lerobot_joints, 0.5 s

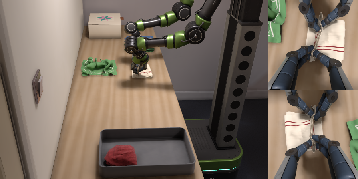R joints -10 14 68 28 -112 4, 492 -42 40, 11 43 -90, 99 -2 11, 0, tips 0 -5 146, 12 5 147, -12 5 147. L joints -10 16 66 27 -111 4, 502 40 41, 11 -42 -90, -99 -1 -12, 0, tips 0 6 145, 12 -5 147, -12 -5 147. Torso joints 747. Base. Camera 669 1728 914, -7 -86 -51, -100 8 1
{"right_j1.pos": -10.2, "right_j2.pos": 14.0, "right_j3.pos": 68.2, "right_j4.pos": 28.0, "right_j5.pos": -111.8, "right_j6.pos": 4.4, "right_grip.pos": 0, "right_thumb_x.pos": 0.0, "right_thumb_y.pos": -5.2, "right_thumb_z.pos": 145.8, "right_index_x.pos": 11.5, "right_index_y.pos": 5.3, "right_index_z.pos": 147.3, "right_middle_x.pos": -11.5, "right_middle_y.pos": 4.8, "right_middle_z.pos": 147.4, "left_j1.pos": -10.4, "left_j2.pos": 16.0, "left_j3.pos": 65.5, "left_j4.pos": 27.3, "left_j5.pos": -111.4, "left_j6.pos": 3.6, "left_grip.pos": 0, "left_thumb_x.pos": 0.0, "left_thumb_y.pos": 5.7, "left_thumb_z.pos": 145.5, "left_index_x.pos": 11.5, "left_index_y.pos": -5.4, "left_index_z.pos": 147.3, "left_middle_x.pos": -11.5, "left_middle_y.pos": -4.9, "left_middle_z.pos": 147.0, "t1.pos": 747.0, "forward.pos": 0.0, "left.pos": 0.0, "turn_left.pos": 0.0}

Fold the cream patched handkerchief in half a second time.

{"right_j1.pos": -9.9, "right_j2.pos": 18.5, "right_j3.pos": 60.2, "right_j4.pos": 26.7, "right_j5.pos": -111.0, "right_j6.pos": 2.5, "right_grip.pos": 36, "right_thumb_x.pos": 0.0, "right_thumb_y.pos": -31.3, "right_thumb_z.pos": 145.5, "right_index_x.pos": 11.5, "right_index_y.pos": 30.4, "right_index_z.pos": 147.0, "right_middle_x.pos": -11.5, "right_middle_y.pos": 30.1, "right_middle_z.pos": 147.0, "left_j1.pos": -10.1, "left_j2.pos": 20.9, "left_j3.pos": 56.7, "left_j4.pos": 26.1, "left_j5.pos": -110.0, "left_j6.pos": 1.4, "left_grip.pos": 36, "left_thumb_x.pos": 0.0, "left_thumb_y.pos": 32.3, "left_thumb_z.pos": 145.4, "left_index_x.pos": 11.5, "left_index_y.pos": -30.4, "left_index_z.pos": 147.0, "left_middle_x.pos": -11.5, "left_middle_y.pos": -30.3, "left_middle_z.pos": 146.6, "t1.pos": 747.0, "forward.pos": 0.0, "left.pos": 0.1, "turn_left.pos": 0.0}
